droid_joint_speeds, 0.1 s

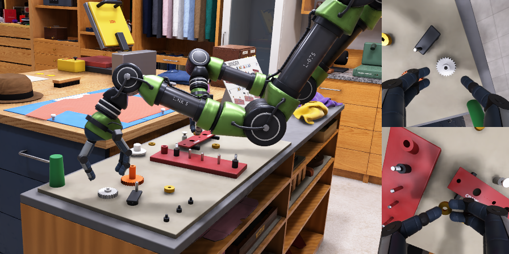R joints -26 28 79 42 -109 93, 534 76 78, 0 0 -100, 59 -80 0, 11, tips 0 -14 129, 12 14 130, -12 14 131. L joints 27 21 90 -20 -80 -148, 558 499 75, -3 -5 -100, 48 87 -6, 56, tips 0 37 146, 12 -36 146, -12 -36 146. Torso joints 653. Base. Camera -113 1282 480, 47 -84 -27, -87 -50 5

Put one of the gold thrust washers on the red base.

[-0.47, -0.07, 0.03, -0.05, 0.33, 0.32, 1.00, 0.000, 0.000, 0.000, 0.000, 0.000, 0.000, 0.000, 0.000, 0.000, 0.00, 0.00, 0.00, 0.00, 0.00, 0.00, 0.55, 0.000, 0.000, 0.000, 0.000, 0.000, 0.000, 0.000, 0.000, 0.000, 0.000, 0.000, 0.000, 0.00]
